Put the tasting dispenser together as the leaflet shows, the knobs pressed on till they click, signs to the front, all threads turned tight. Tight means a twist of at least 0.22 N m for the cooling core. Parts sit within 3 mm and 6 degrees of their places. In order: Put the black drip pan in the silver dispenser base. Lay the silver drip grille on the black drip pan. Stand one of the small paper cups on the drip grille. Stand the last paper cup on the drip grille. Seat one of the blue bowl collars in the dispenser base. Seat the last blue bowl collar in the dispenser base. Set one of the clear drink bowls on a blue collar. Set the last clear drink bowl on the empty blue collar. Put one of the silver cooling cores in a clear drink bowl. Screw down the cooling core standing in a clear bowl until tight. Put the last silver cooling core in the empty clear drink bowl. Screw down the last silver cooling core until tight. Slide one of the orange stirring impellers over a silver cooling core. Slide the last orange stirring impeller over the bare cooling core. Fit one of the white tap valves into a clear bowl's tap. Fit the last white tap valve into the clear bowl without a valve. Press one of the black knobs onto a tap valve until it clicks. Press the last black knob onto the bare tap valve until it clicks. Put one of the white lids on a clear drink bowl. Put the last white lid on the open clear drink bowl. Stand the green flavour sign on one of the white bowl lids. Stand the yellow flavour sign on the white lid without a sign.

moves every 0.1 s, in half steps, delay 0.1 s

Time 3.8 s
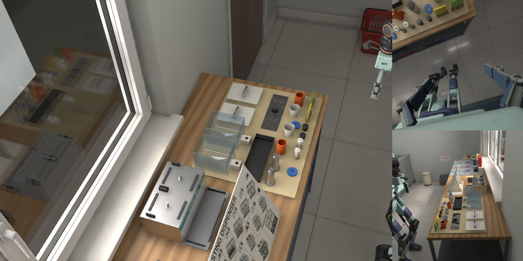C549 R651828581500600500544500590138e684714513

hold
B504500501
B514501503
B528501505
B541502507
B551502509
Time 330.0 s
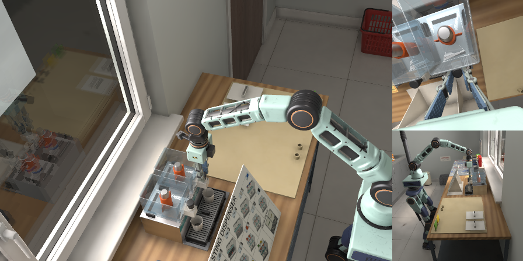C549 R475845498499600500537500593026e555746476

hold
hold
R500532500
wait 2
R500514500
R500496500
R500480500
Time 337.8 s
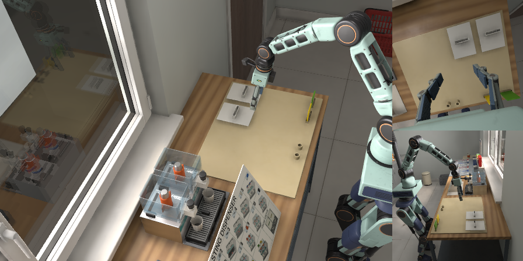C549 R533849594487599506536500593089e603732549

hold
R497510525501500502500
R494520552501500504500
R490530575502500506500
R489534583503500507500
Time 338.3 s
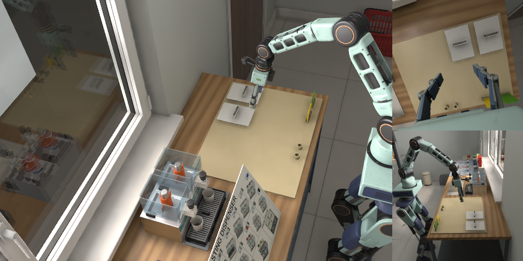C549 R532851600486599506536499593089e602735552

R488536590503500507500
R488536592503502507500
R488536592503502507500
R488536592504500509500
R487536595505500509500
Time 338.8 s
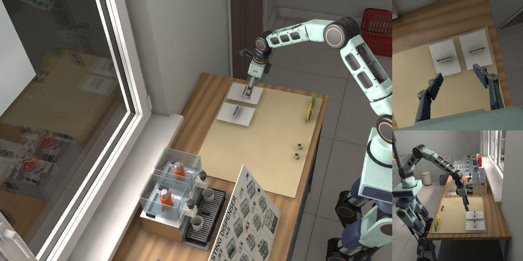C549 R529861624480598508537500593089e600750566

R488538592505500509500
R490544579505500507500
R493550560502502506500
R494548534
R496538512503500503500
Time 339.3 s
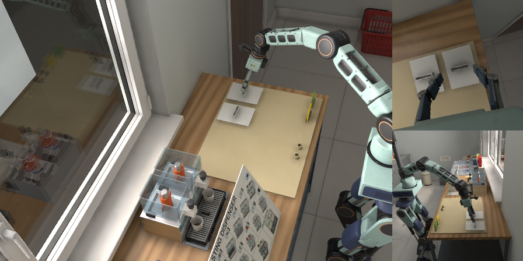C549 R527872646474596509537501593089e598772578

R496518501
R500506500
hold
hold
hold
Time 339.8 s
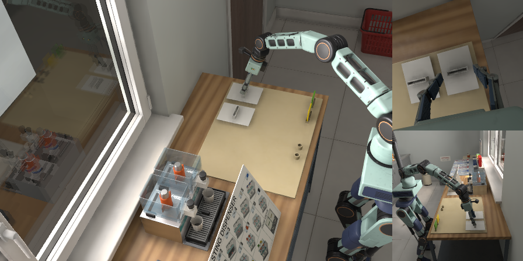C549 R526878648473596511537500593089e598776579

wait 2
R496522500
R493542498
R495544498
R497530499
R500514500
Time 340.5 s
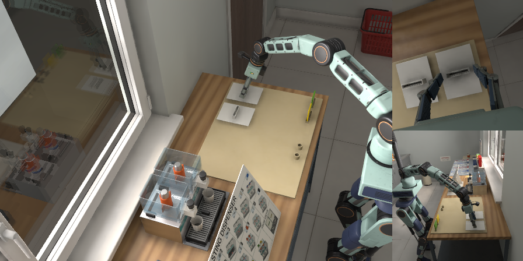C549 R525884648473596510537500593089e596781580

hold
hold
hold
R500500500500500500460
R500500500500500500460
R500500500500500500460
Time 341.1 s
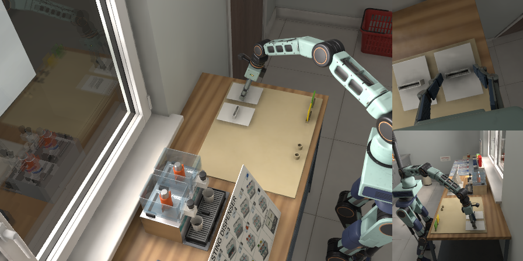C549 R525886648473596511537500593088e596782580

R500500500500500500460
R500500500500500500460
R500500500500500500490
R500500500500500500490
R500500500500500500490
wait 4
R500480500
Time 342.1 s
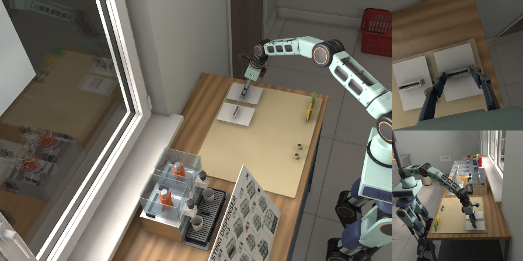C549 R525886648473596511537500593068e596782580

R500456500
R500426500
R500410500
R501400502
R498398501
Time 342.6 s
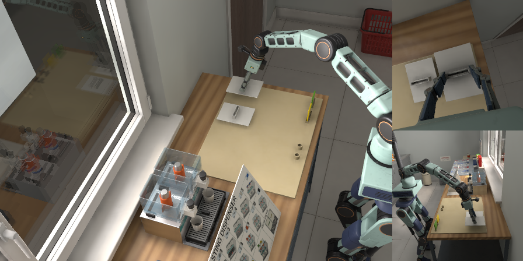C549 R525872648473596511537500593068e598773578

R497398497
R494400490
R485406472
R472422451
R463444431
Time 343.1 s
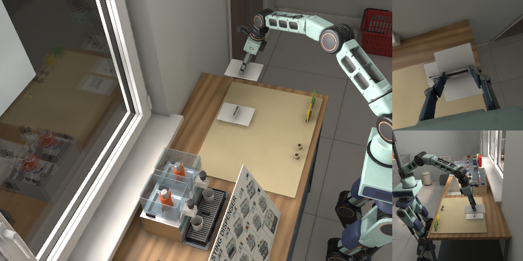C549 R524844645473596511537500593068e599759572

R458464418
R454474413
R453476411
R453478411
R453476411
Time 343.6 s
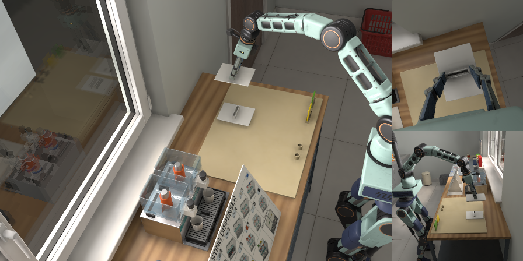C549 R512834623473596511537500593068e596746560

R452478409
R453478411e486482465
R454478413
R458480418498500501500
R465482432
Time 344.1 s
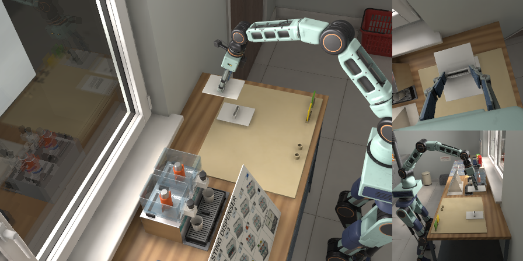C549 R499828598473596511537500593068e592740548

R474488450
R486494475
hold
R500498500
hold
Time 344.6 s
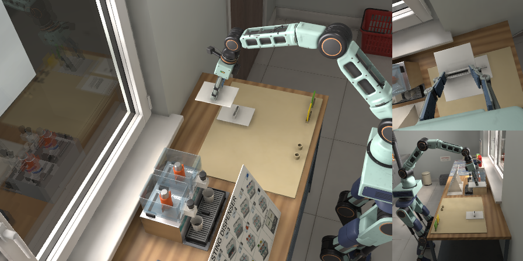C549 R493825587473596511537500593068e589739543

hold
B500503500
B500508500
B500513500
B500518500
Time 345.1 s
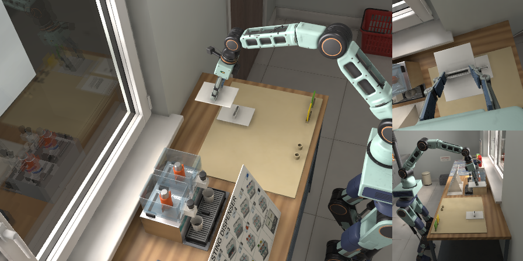C549 R492825586473596510537501593068e589739542

B500523500
B500527500
B500530500
B500532500
B500534500
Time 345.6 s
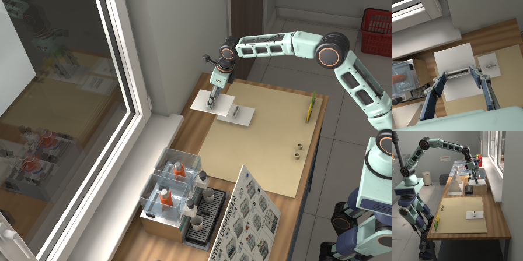C549 R488825573473596510537500593068e584739530

B500536500
B500536500
B500535501
B500534501
B500531500
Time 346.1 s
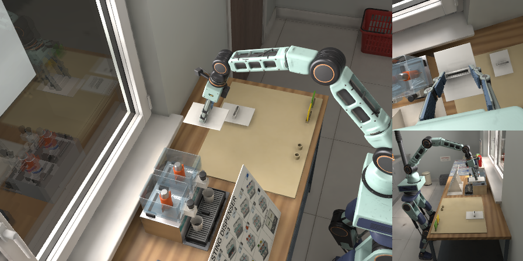C549 R480825555473596510537500593068e577739511

B500529500
B500525500
B500521500
B500516500
B500511500
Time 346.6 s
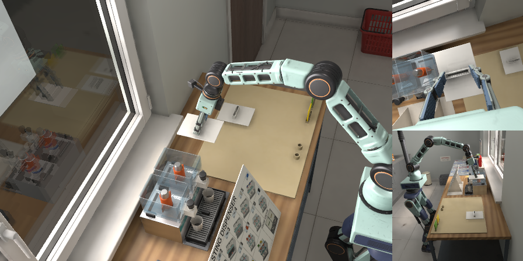C549 R475825541473596511537500593068e572739497

B500506500
hold
hold
hold
hold
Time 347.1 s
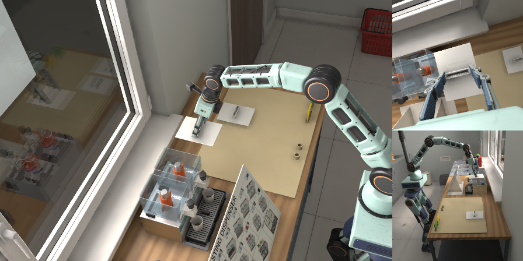C549 R474825538473596510537500593068e571739494

hold
R489494476
R475488452
R463482431
R459480421
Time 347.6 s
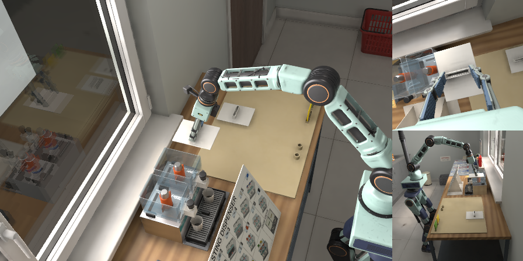C549 R470823531473596510537500593068e569738492

R456480414
R454480415
R454478413
R454480415
R454480415
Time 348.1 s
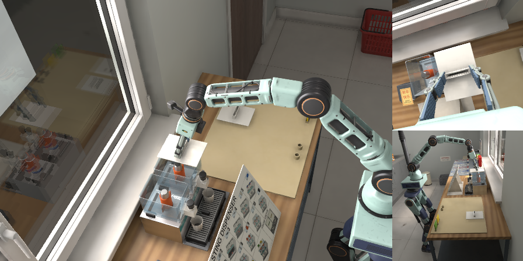C549 R458818508473596510537500593068e563739482

R455480416
R454480415
R456484414
R458498420
R463516431
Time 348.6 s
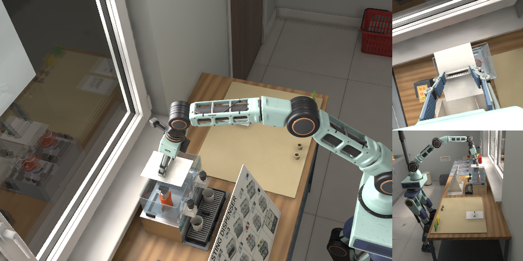C549 R446813484473596510537500593068e553746470

R476542460
R492560486
R500552500
R501534502
R500516500
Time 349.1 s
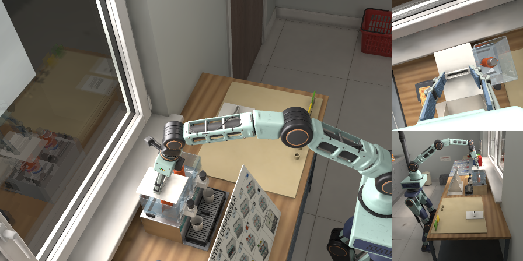C549 R441825477473596510537500593068e548752466

hold
R502498499
hold
hold
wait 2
R499510498502500499500
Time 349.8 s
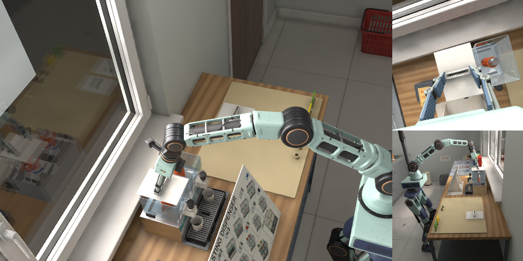C549 R442826477473596510537501593068e548752466

R501518497
R499518498
R500510500
R501508502
R503508501
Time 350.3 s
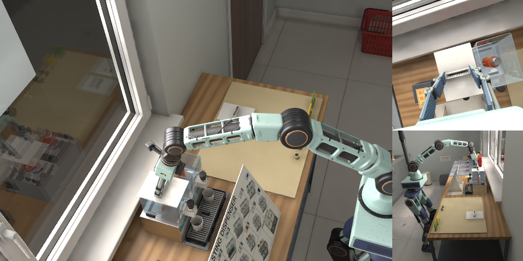C549 R441829476473596511537500593068e548753466

R500508500
R500508500
hold
R502502499
hold
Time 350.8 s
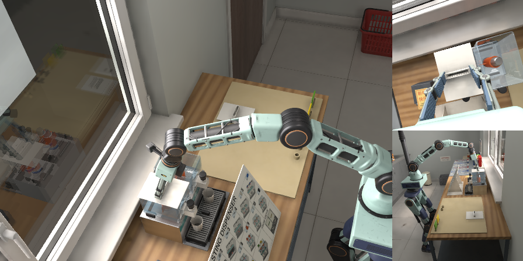C549 R442831477473596511537500593068e548753466

hold
R500504500500500500518
hold
R500502500
R500498500
hold
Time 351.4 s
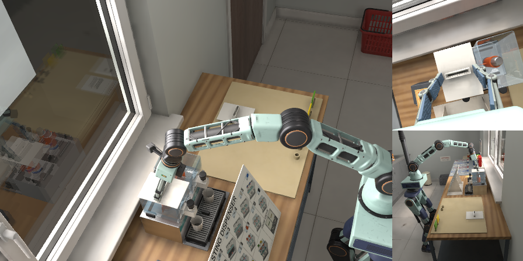C549 R442832477473596511537500593086e547753466

hold
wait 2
R500482500500500500504
R500464500
R500448500
R501444504
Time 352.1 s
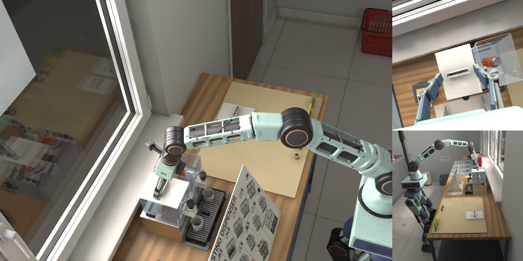C549 R442828477473596511537500593090e548752466

R514446525
R529456553
R541484579499500498500
R548510591499500496500
R551524594498500494500
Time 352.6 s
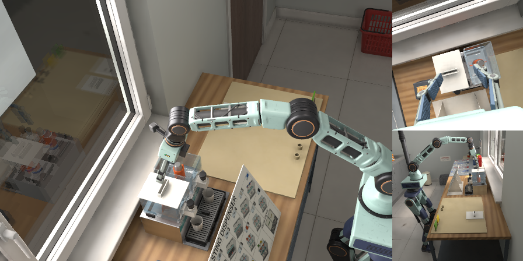C549 R447816487473596511537500593090e553746470

R551522594
R552522596499500496500e531486552
R552522596e528492551
R549524595499500496500e524498546
R546522587
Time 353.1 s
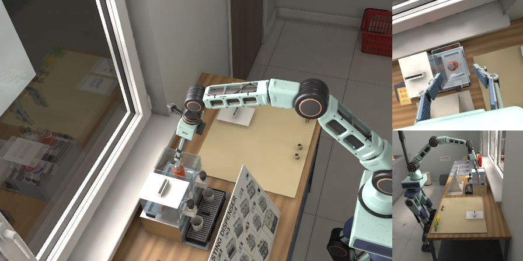C549 R462823513476597509537500593090e562741484

R539518573
R529512553501500497500
R516506530501500497500
hold
hold
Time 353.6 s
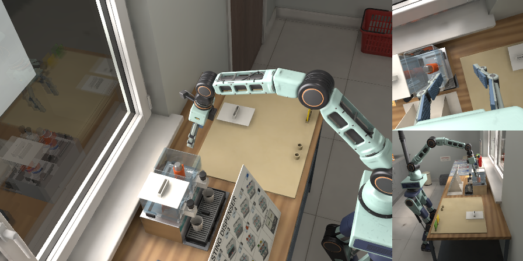C549 R471827531478597509536500593090e566741492

hold
B500498500
B500493500
B500486500
B500480500
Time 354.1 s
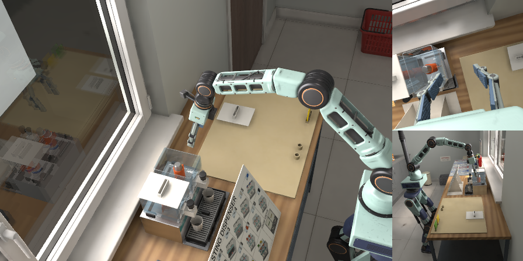C549 R471827531478597509536499593090e566741493

B500474500
B500470500
B500467499
B500467499
B500468500
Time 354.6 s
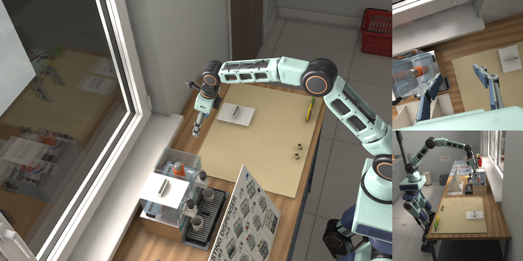C549 R476827546478597509537500593090e571741507

B500472500
B500476500
B500481500
B500487500
hold
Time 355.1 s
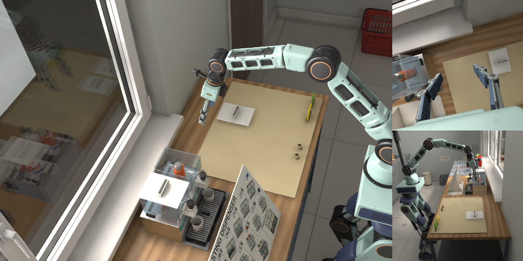C549 R482827560478597509537500593090e577741521

hold
hold
hold
hold
hold
